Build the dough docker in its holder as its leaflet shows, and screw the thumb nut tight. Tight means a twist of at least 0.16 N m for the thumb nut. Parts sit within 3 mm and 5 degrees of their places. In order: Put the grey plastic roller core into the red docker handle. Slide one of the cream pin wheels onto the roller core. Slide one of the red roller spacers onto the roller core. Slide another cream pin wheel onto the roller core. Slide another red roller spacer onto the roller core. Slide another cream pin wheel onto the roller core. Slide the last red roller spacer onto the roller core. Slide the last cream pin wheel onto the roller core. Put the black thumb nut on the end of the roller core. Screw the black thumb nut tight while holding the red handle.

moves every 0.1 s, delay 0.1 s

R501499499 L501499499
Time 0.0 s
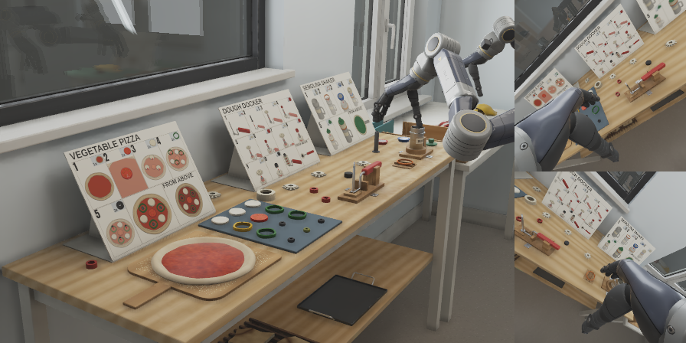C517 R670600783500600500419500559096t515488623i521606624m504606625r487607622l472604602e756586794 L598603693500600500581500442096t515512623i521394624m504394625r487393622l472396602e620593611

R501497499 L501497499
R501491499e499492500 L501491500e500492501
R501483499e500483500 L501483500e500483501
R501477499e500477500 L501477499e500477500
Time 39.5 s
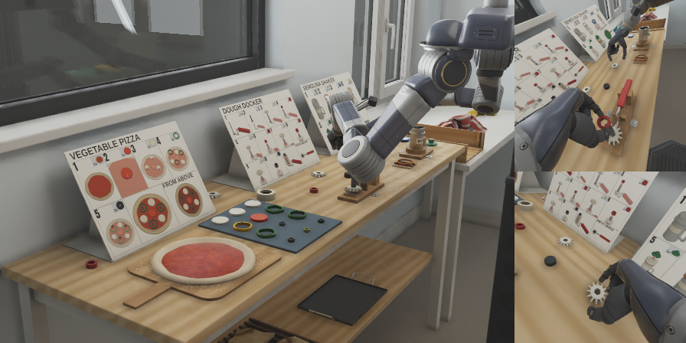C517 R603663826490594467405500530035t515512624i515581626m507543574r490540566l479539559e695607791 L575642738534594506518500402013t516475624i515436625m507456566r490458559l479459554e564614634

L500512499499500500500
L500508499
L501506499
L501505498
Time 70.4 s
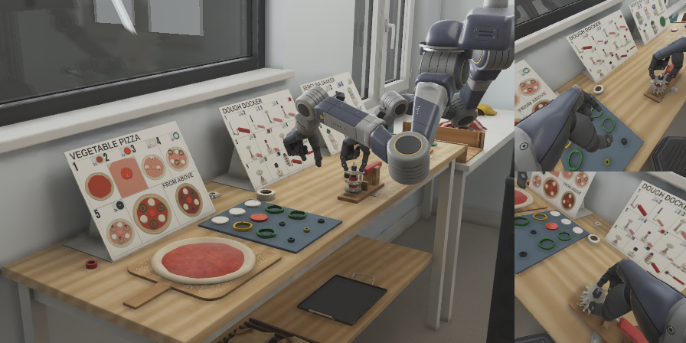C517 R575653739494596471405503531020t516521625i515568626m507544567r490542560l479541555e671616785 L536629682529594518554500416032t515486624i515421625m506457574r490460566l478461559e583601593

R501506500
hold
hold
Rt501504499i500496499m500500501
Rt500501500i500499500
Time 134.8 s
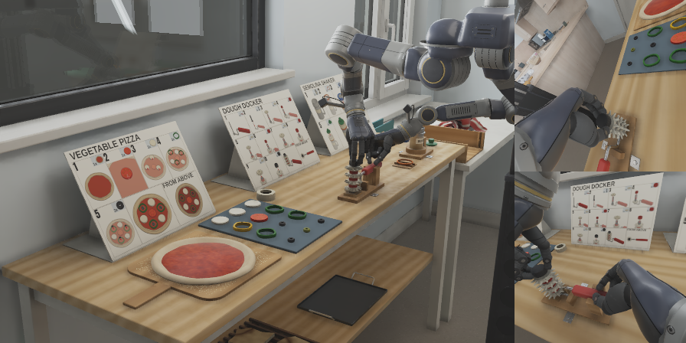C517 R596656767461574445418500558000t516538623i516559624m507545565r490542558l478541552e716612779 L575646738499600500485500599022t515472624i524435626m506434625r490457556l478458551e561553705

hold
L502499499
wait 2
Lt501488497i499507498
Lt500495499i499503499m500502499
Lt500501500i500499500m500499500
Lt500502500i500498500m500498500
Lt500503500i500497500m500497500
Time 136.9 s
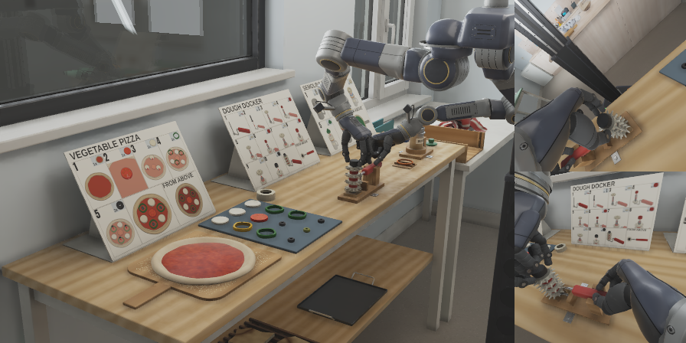C517 R596656767461574445418500558000t516538623i516559624m507545565r490542558l478541552e716612779 L576646738499600500419500559036t515478624i523428626m506428625r490459565l478461559e553555695

L500499498501447500500r500501501l501500501
L500499498501448500500e486487458
L501499499501448499500
L501499499501447499500
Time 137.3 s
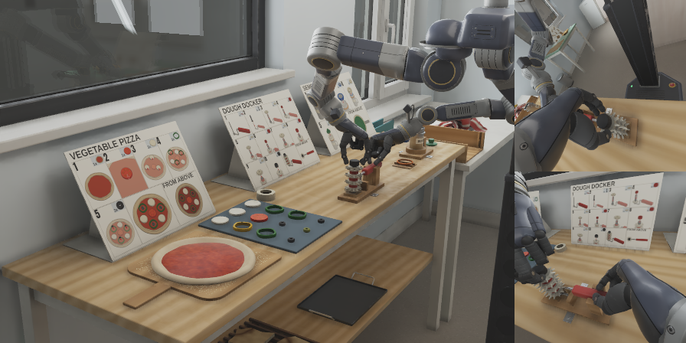C517 R596656767461574446418500558000t516538623i516559624m507545565r490542558l478541552e716613779 L576646738499600500401499483036t515479624i523428626m506428625r490460566l479461560e545552677

L501500498501447500500
L501500498500448500500
L502499499500448500500
L502499500501448500500
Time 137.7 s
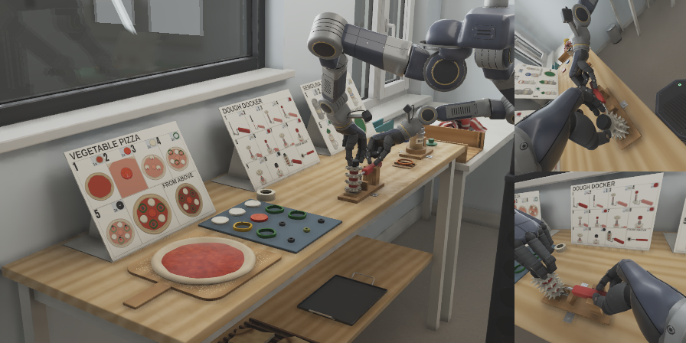C517 R596656767461574446418500558000t516538623i516559624m507545565r490542558l478541552e716612779 L576646738501600499444500417036t515479624i523428626m506428625r490460566l479461560e544542666

L502499500501452501500
L501499499500457501500e517482533
L500499500500458501500e508500523
L500501499500454501500e497518515
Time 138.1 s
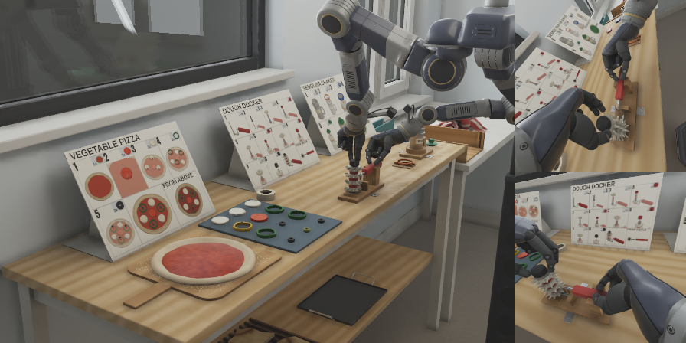C517 R596656767461574445418500558000t516538623i516559624m507545565r490542558l478541552e716612779 L576646739501600500513500401036t515479624i523428626m506428625r490460566l479461560e551530677

L501501498500450500500e489538510
L502501497499448500500
L502500498499448500500
L502500500499448500500e510531533
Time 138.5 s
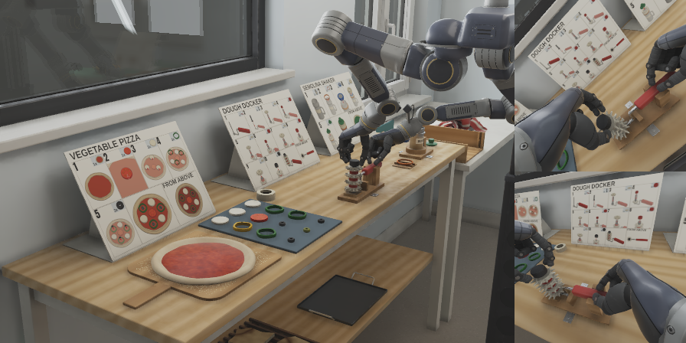C517 R596656767461574446418500558000t516538623i516559624m507545565r490542558l478541552e716612779 L576646738501600501578500438036t515479624i523428626m506428625r490460566l479461560e549542683

L502500500499448500500
L502500501500448500500e513525528
L502500501500448500500
L502500501500448500500e511524518
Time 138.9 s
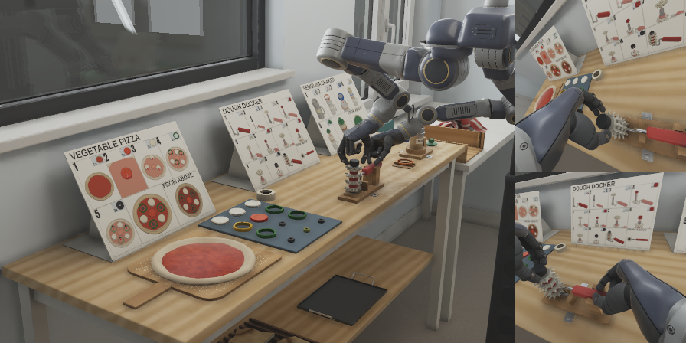C517 R596656767461574445418500558000t516538623i516559624m507545565r490542558l478541552e716612779 L576646738501600501599499513036t515479624i523428626m506428625r490460566l479461560e553554695

L501500500499455500500
L501500500500475500500
L501500499500492500500
hold
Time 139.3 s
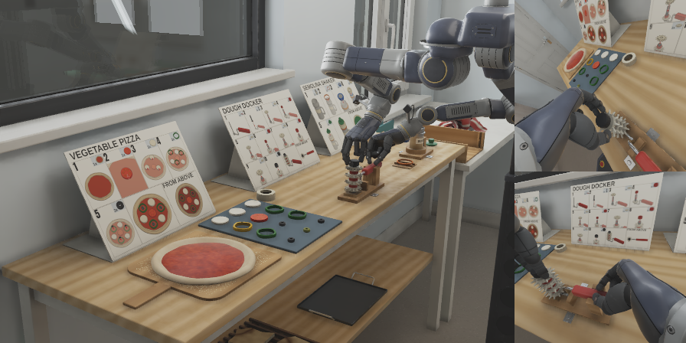C517 R596656767461574445418500558000t516538623i516559624m507545565r490542558l478541552e716612779 L576646738500600501579500561036t515479624i523428626m506428625r490460566l479461560e556562700

hold
Lt500495500i500506500m500505500
hold
Li500507500m500505500
Lt500496500i500501499m500500499
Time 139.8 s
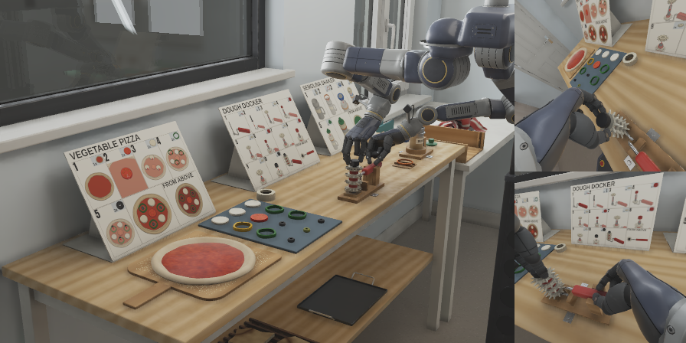C517 R596656767461574445418500558000t516538623i516559624m507545565r490542558l478541552e716612779 L576646738500600500579500561029t515475624i524431626m506431626r490460566l479461560e556563700

hold
Lt500501500i500503499m500501499
Lt500496499i500507499m500505499r500500499l500500499
Lt501490497i499510498m500508498r500500497l500500497
Lt501485495i498511497m500509497
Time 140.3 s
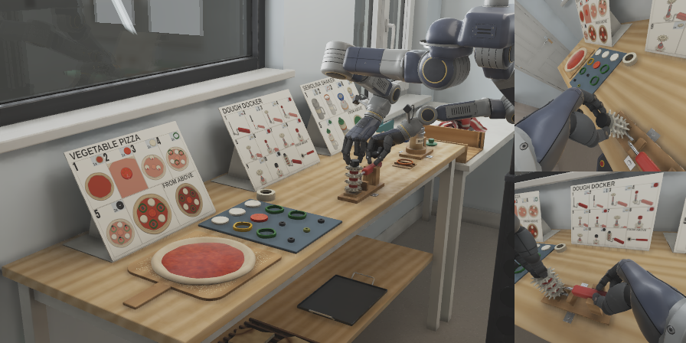C517 R596656767461574445418500558000t516538623i516559624m507545565r490542558l478541552e716612779 L576646738500600500579500561025t515473624i524433625m506431625r490460566l479461560e556563700

Lt501486496r500500497l501500497
L501499500500507500500t501486496r500500497
L501499499500527500500m499508498l501499498e498488497
L500499499501545500500r500500497l500500498
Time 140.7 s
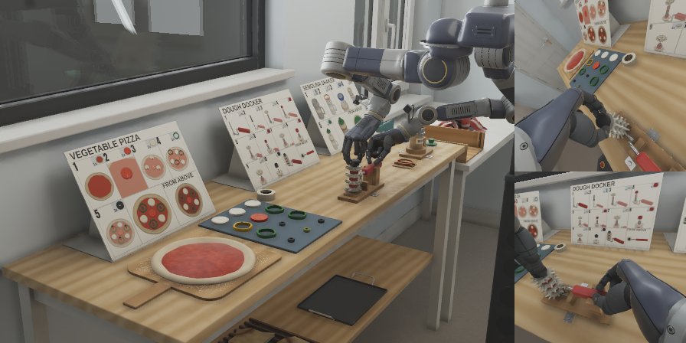C517 R596656767461574445418500558000t516538623i516559624m507545565r490542558l478541552e716612779 L576646738500600500585500553022t516471624i523434625m507433625r490460562l479461556e556560700

L500499499501552500500e490477484
L501499499500553500500i499510498r500499497l500500498e490474481
L501499499500553500500e490474476
L501500499500552500500
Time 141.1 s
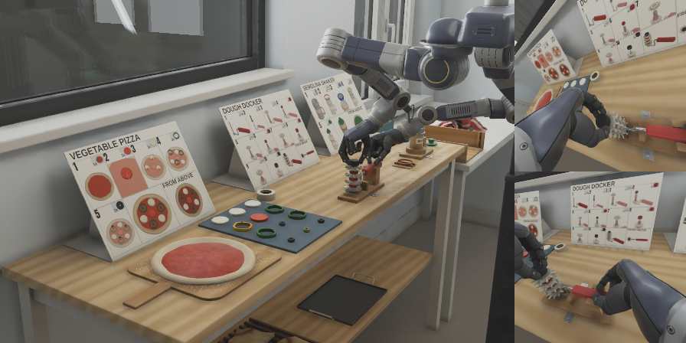C517 R596656767461574446418500558000t516538623i516559624m507545565r490542558l478541552e716612779 L576646738500600500599500488022t516471624i523435625m505434625r490460559l479460554e553553694

L501500499500552500500t501486496r500499498l500499498e482488456
L501499499500552500500e481495447
L501499499501552499500e486496446
L501499499501552499500t501485496r499499499l500499499
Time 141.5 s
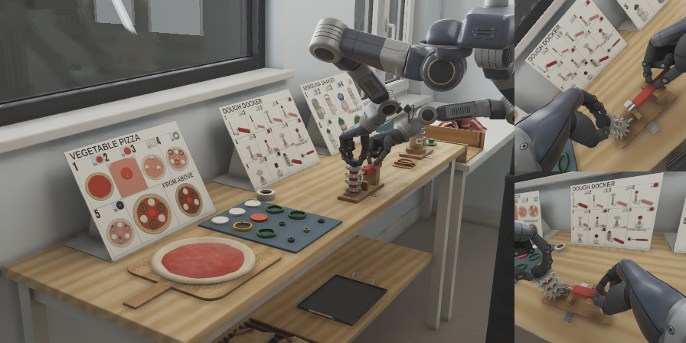C517 R596656767461574446418500558000t516538623i516559624m507545565r490542558l478541552e716613779 L576646738500600499561500421022t515472624i524435626m505434625r490458557l478459552e546546677

L501499500501551500500e505470486
L501499500500549500500
L501499501500549500500
L501499501500551499500e508490518
